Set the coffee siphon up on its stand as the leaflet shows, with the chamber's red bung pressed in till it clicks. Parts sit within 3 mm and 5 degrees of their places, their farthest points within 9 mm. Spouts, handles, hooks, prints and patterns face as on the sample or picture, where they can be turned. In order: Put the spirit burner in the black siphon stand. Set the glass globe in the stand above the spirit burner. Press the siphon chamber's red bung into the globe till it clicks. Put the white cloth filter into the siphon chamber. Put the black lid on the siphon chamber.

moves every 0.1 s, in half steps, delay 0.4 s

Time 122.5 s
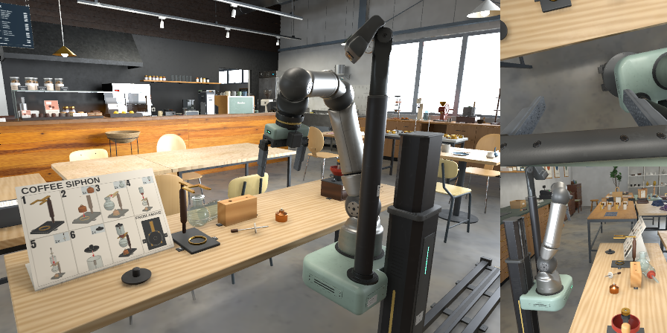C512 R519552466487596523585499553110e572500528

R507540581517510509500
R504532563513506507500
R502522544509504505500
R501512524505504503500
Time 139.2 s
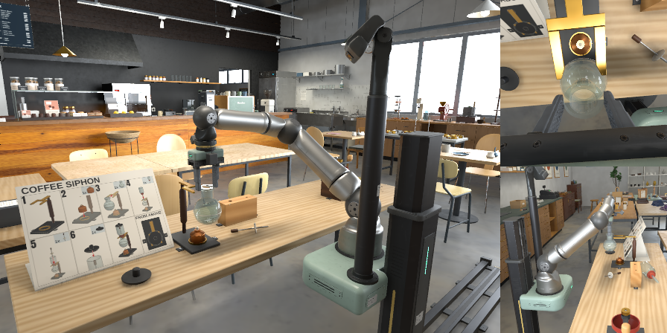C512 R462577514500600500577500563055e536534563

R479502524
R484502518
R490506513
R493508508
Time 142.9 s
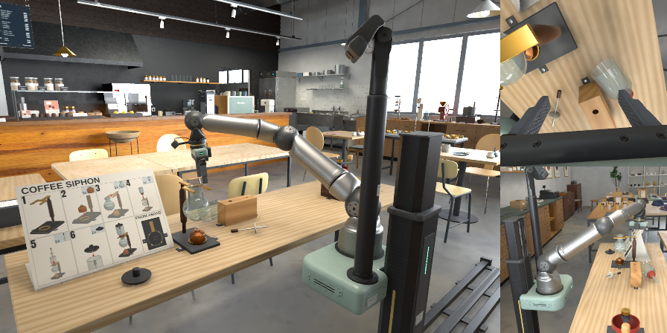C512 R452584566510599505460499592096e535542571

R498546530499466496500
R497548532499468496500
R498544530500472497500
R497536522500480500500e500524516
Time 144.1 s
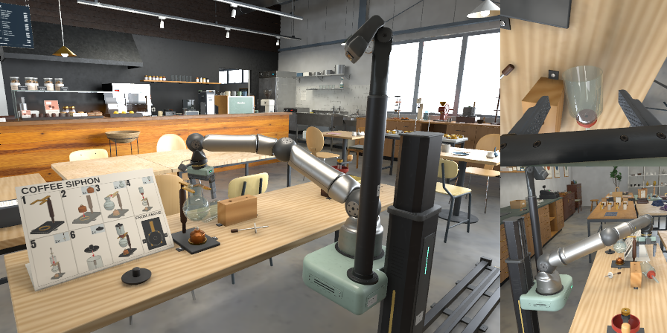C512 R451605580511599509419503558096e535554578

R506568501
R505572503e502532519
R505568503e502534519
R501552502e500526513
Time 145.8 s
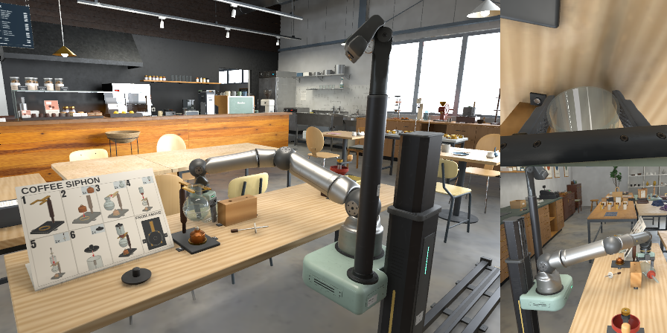C512 R453631581511599509419503558079e536564585

R488418497501506507500e503468488
R483402495500508510500e509462485
R482396494498510514500e509458485
R481392489499514518500e515454486
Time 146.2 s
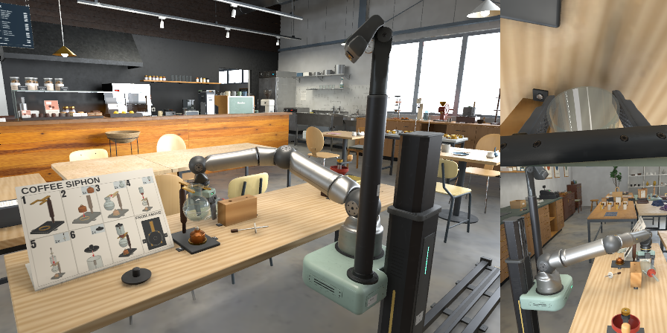C512 R452624581510599509420503559079e536561584

R482394486499516521500e517452486
R481398482497518525500e521454488
R481402479497522528500e528456491
R484410477498522530500e529458492
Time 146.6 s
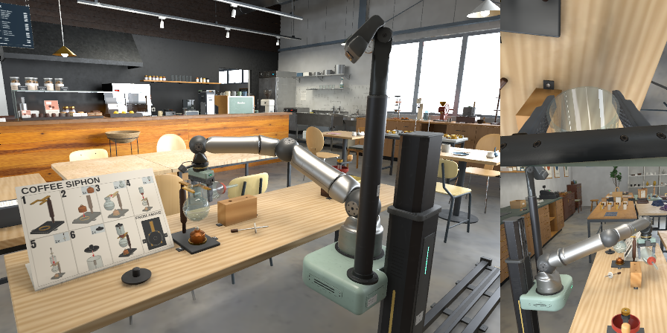C512 R449604580501600508424496565079e538554581

R484418477498522530500e531460494
R487426477498522530500e532462495
R489432476498522530500
R490438475497522528500
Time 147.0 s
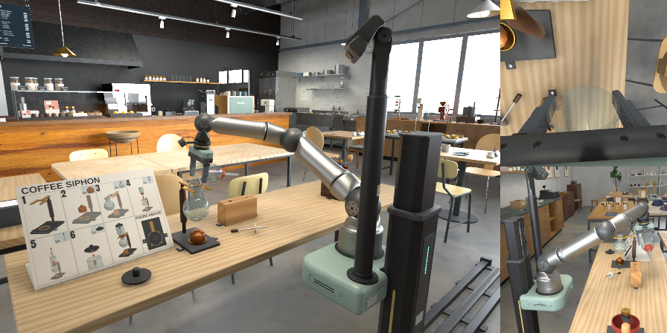C512 R445580575480598507439482577079e544542578

R490442475497522528500
R492444473498520530500
R494446477498520530500e534470491
R496448475497522528500e530472489
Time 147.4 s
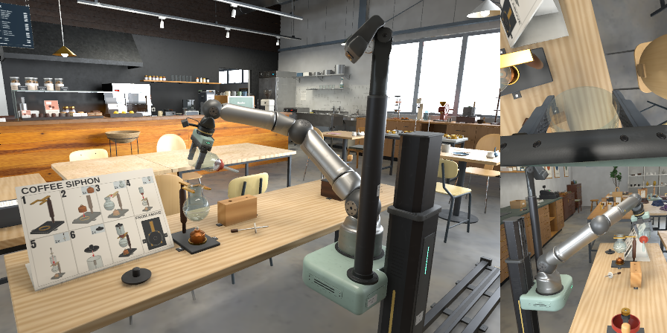C512 R442564569460591510459472587079e552533577

R495450474497522528500
R496452472499522528500
R499454473499522528500
R501454472498522530500
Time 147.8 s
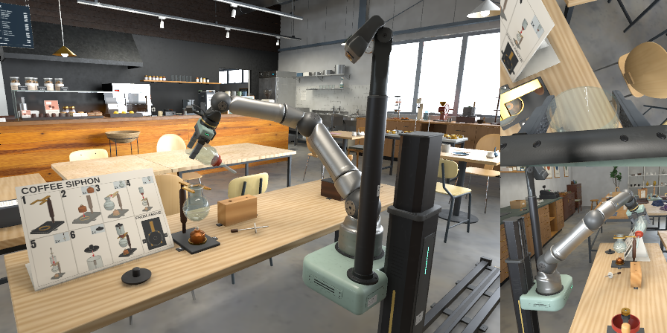C512 R440554565444581516478467592079e558528575

R501456472498522530500e527466469
R502458473497522528500e523468464
R502458470497520528500e524464456
R505460468498520530500e522464450
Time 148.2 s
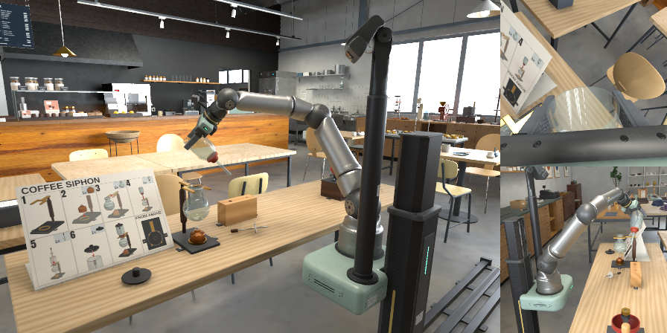C512 R440542558429566527505467594079e567518568

R507462469498522530500e518466445
R508462468497522528500e514470443
R508460465497522528500e508474443
R512462463498524530500e506476442
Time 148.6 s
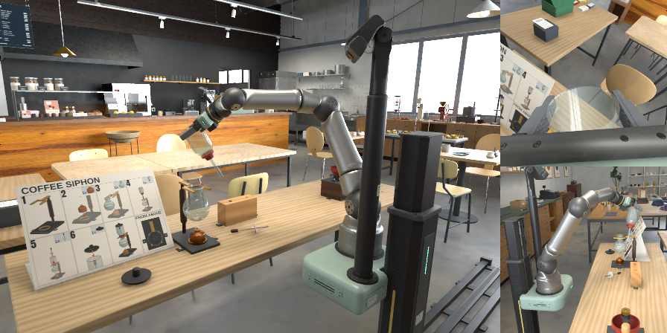C512 R440533551421549537527473592079e571510559

R514464459496524531500
R515468455498522530500
R519474452498520527500
R515486455496518524500
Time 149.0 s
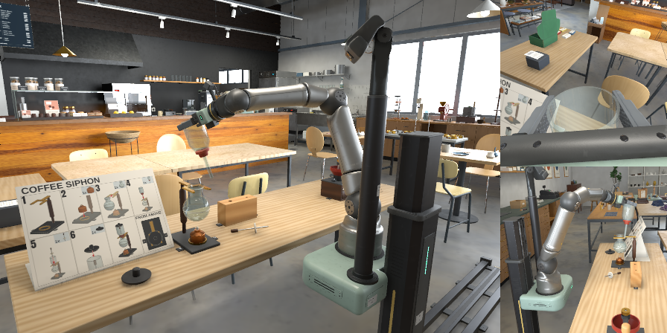C512 R442525543420532551548483586079e574504546

R511502466496512518500
R505508481500508510500
R504504492
hold
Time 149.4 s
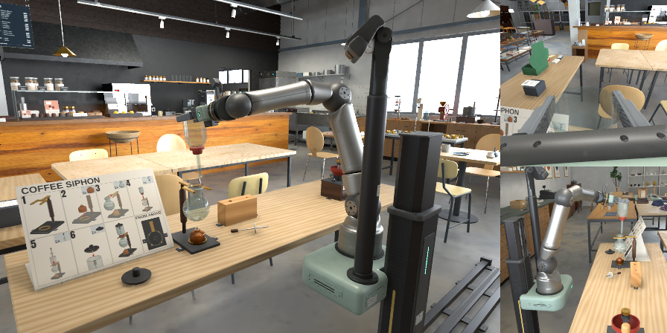C512 R446519533424517562563497578079e572501535

hold
hold
R500520500498500501500
R499544498
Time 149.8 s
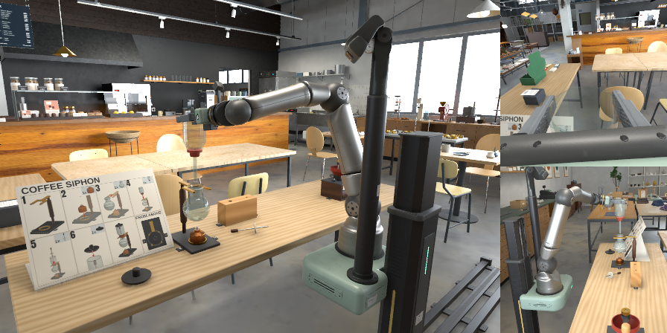C512 R446521531425514565566499575079e570501534

R499568498e478512517
R499584498e470516523
R498580501e469514519
R499566498e473512514
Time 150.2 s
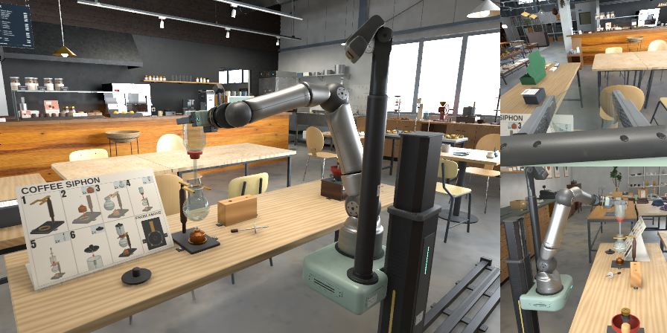C512 R446525531425514565566500575079e569502535

R502548499e480510510
R500534500
R500526500
R500526500
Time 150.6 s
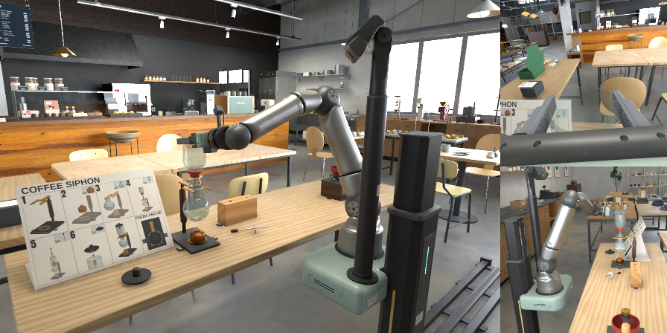C512 R446540531425514565566500575079e564504538

R500524500
R499522498
R499522498
R497530500
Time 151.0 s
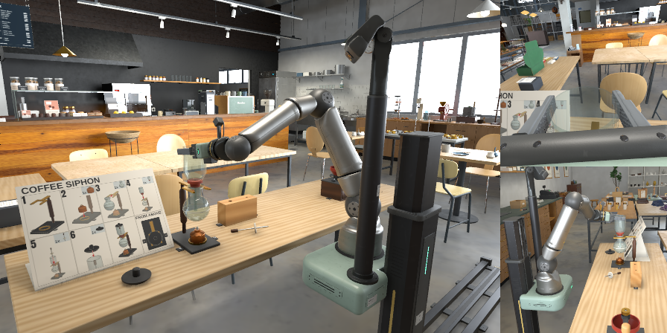C512 R446549531425514565566500575079e559507540

R497530500
hold
R499522498496498498500
hold
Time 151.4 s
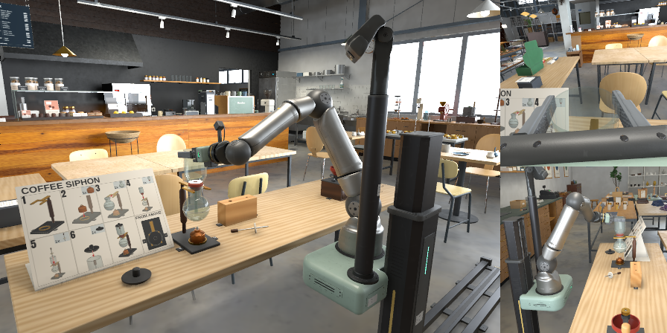C512 R446550531425512565566500575080e557507540

hold
R499510498
R499498498
R499488498500500500500
R500480497
R500484500500500503500
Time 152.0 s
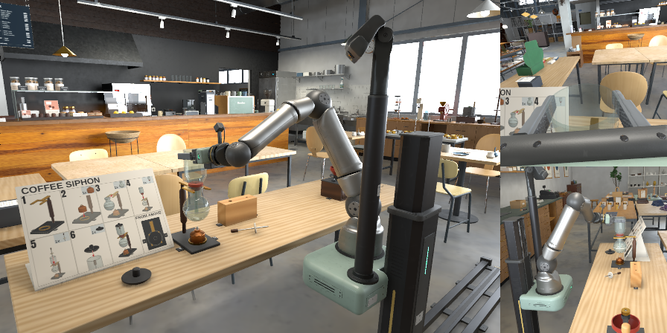C512 R446551531425513565566500575079e558508540

R500492500
hold
hold
R499508498
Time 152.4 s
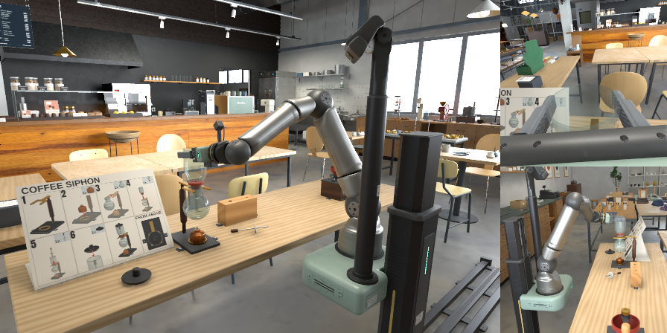C512 R446549530425513565566500575079e559507540

R499518498498500501525
hold
R500506500
hold
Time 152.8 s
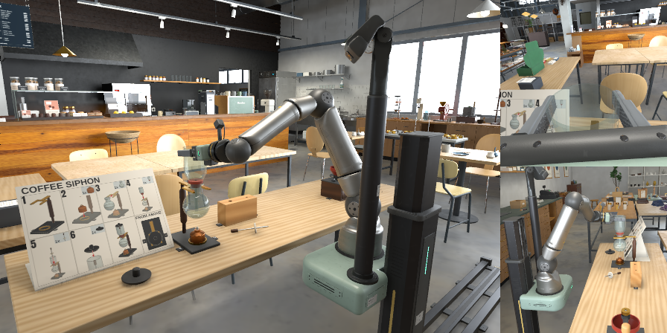C512 R446549531425513565566500575079e559507539

R503500500
R513488490e512494499
R524478479
R544474463
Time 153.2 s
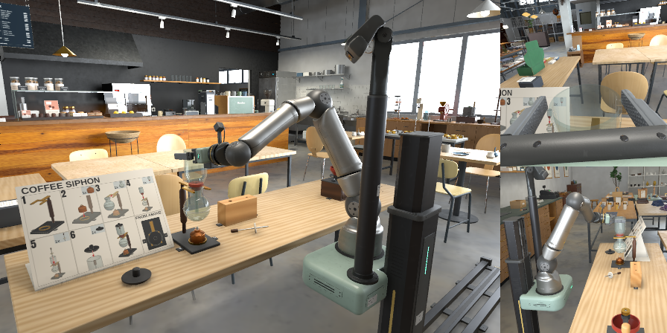C512 R446551530425513565566501575104e558507540

R563476451
R571488452499498496500e567470453
R568508464497496490500e572474462
R555534492492494481500e553488499
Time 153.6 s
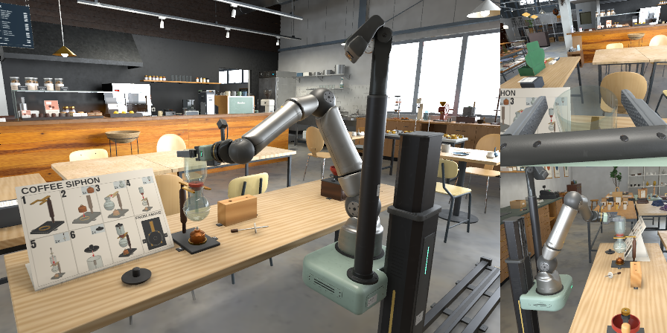C512 R452547526425513565566501576104e563504537

R539556520491492472496e530502548
R528564536491490469500e513516579
R525558531491490469487
R519554528488490469500
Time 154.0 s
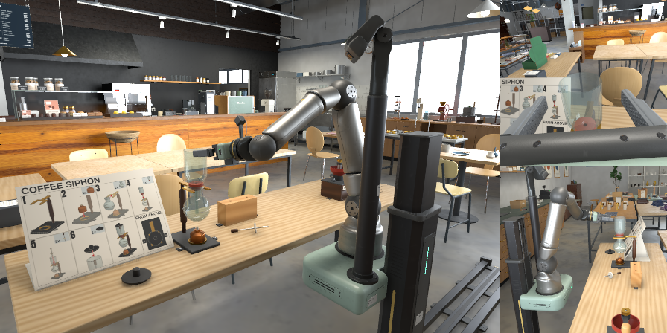C512 R465547518424518563564499577104e575499529

R518554526488490469487
R517552525490490467500
R516550523490488467489
R514550522488488469500
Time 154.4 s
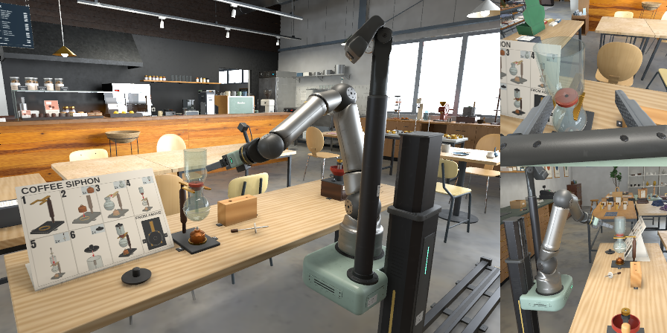C512 R472561524427540555556490582087e579502543

R513550523488490469489
R512548521490490467500
R512548521490490467489
R510548520491490469500e481534543
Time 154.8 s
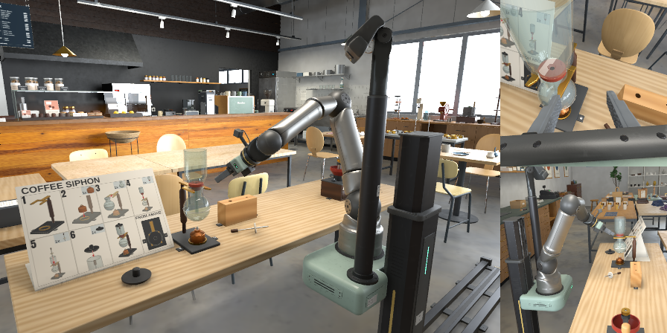C512 R476573530436564543544485588063e580509561

R510548520491490469490
R510548520490490467500
R510546520490490467496
R509548521488488469500
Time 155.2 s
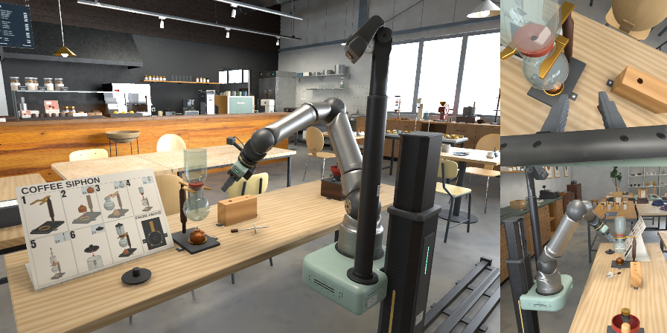C512 R478583534449579534534483592041e578514568

R508548519488488469500e467542533
R506550521491490469500e462544530
R506552521491490469500e461544525
R504554522490490467500e460548524
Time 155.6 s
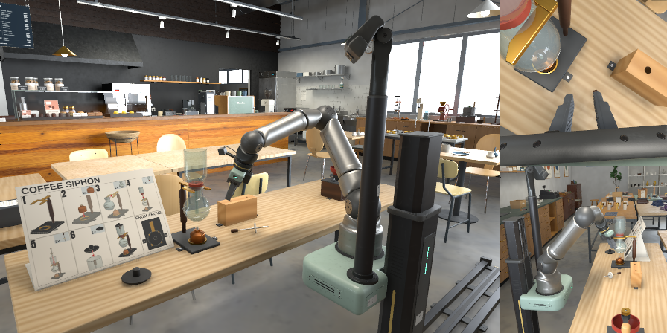C512 R481593539467592523522483596027e573522576

R501556524491490469500e458550520
R500560526492490471500e458550518
R501560527491490472500e460552516
R499550524493492478500
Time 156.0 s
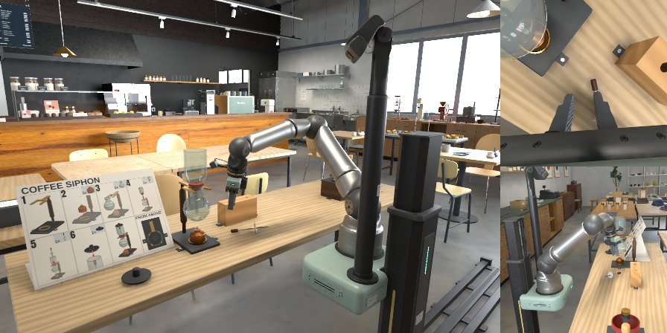C512 R482606544492599512509489599027e563534584

R498538517496496485500
R499520508498498494500
hold
R500500500500500500500
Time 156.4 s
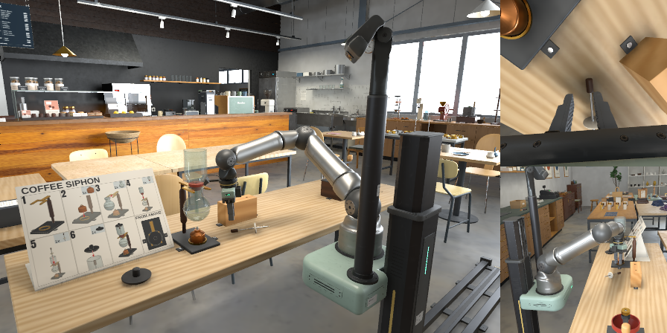C512 R482619550512599506500494600027e554545587

hold
R500502500
R502514503
R505530503
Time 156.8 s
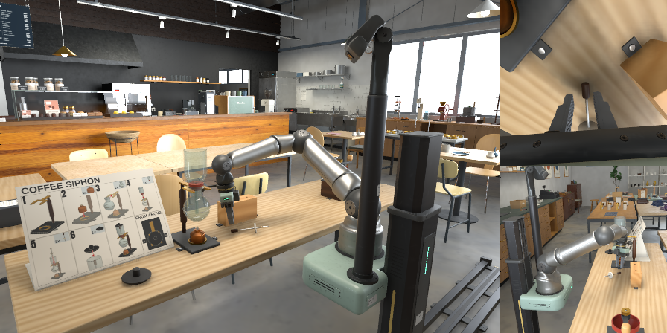C512 R482621551514599505498496600027e553547588

R507536505502500499500e496518508
R507536505e496520508
R505532503
R504524502
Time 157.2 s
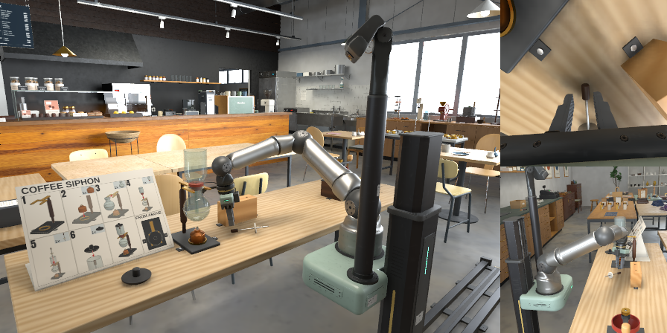C512 R482625551515599505498496600027e552548588

R501514502
hold
hold
R500498500500500500479
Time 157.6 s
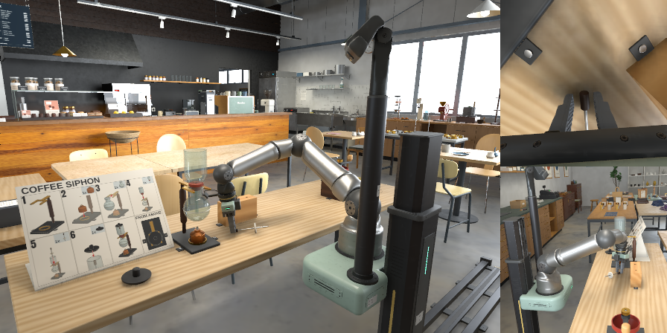C512 R483632552515599505498495600027e552551590

hold
R500500500
hold
R500498500
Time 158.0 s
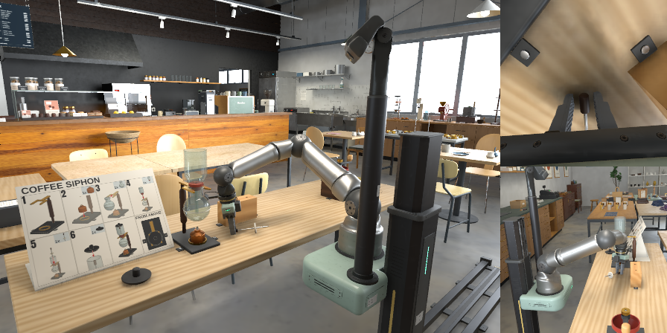C512 R483632552515599505498495600013e552551590

R499482498
R499462498500500503500
R496436498501502512500e526468497
R492414496502502519500e539458498
R488402494501502524500e548450493
R485400491502502529500e553450489
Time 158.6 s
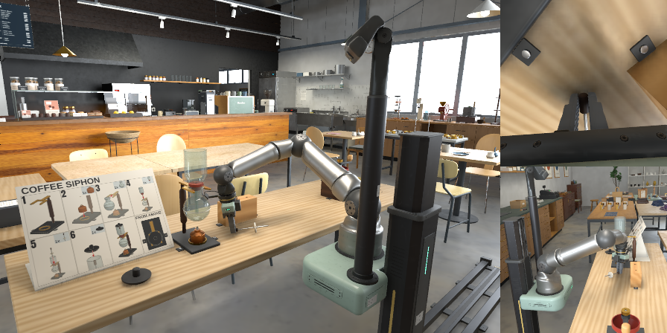C512 R483630552515599505498495600012e553549589

R483402491503502533500e554454491
R481406489503502536500e552460492
R481410489502502534500e551466491
R481414489502504534500e547470489
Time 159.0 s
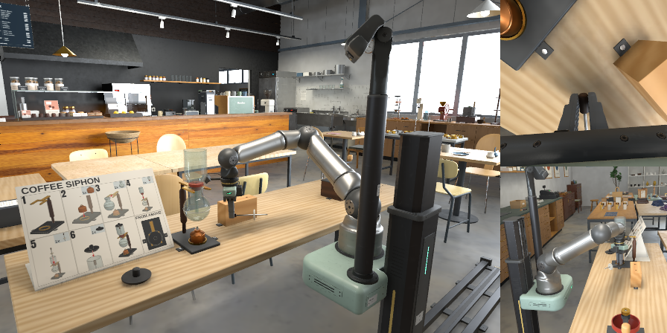C512 R481610551499600507501493600012e563539587

R481418489503502536500e544474491
R483420488503502536500e542478492
R481422489503502536500e538480490
R480424488504502535500e535482490
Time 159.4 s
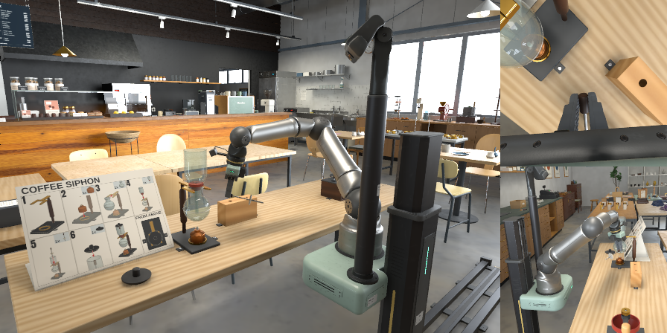C512 R477589548473596509505492600012e574531585

R483424488502502534500e531484491
R483422488502502534500e531486491
R483422488503504536500e528486491
R482424486503504536500
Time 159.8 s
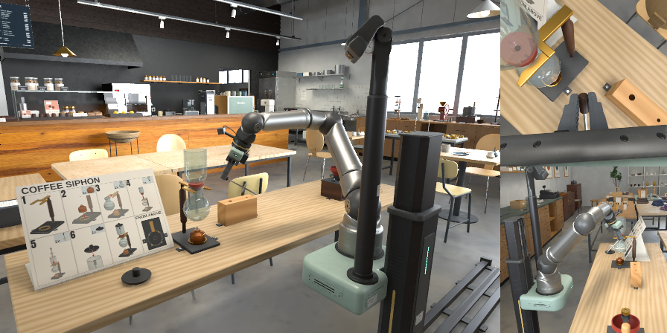C512 R474574546451586512509491599012e581527584

R483422488503502536500
R485422487503502536500
R483420485503502536500
R483418485504502535500e510488487
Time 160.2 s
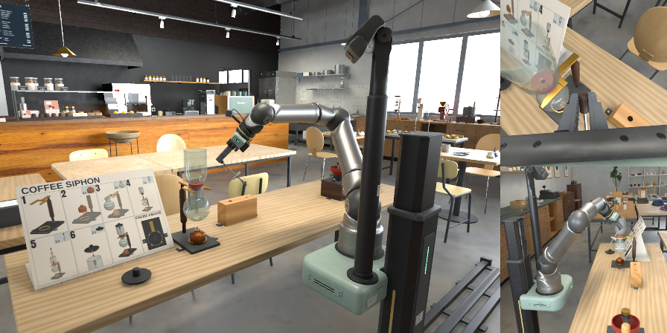C512 R469554543428568515514493599012e589523581

R482414484503502536500e505490486
R484410482503502536500e502488483
R481406479503502536500e494484479
R477406474503504536500e484480477
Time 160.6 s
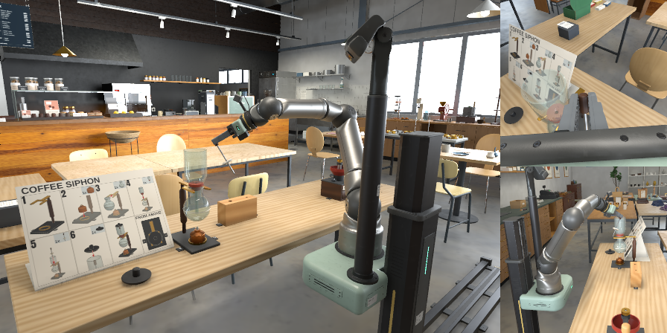C512 R466537540413546518517494598012e593519577

R463428463503504533500
R452454451502502529500
R455480459502500522500
R468498472501500512500
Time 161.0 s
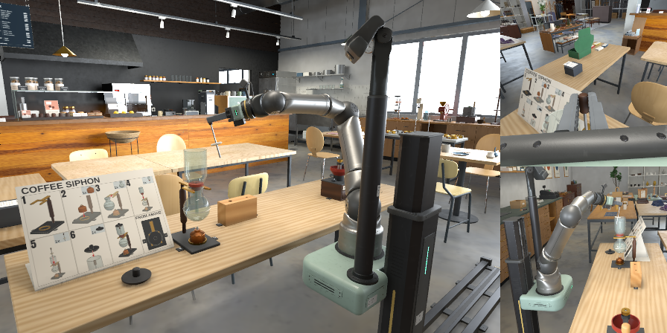C512 R461516536404520521520497598012e591516573

R483504485501500504500
R495502494
hold
hold
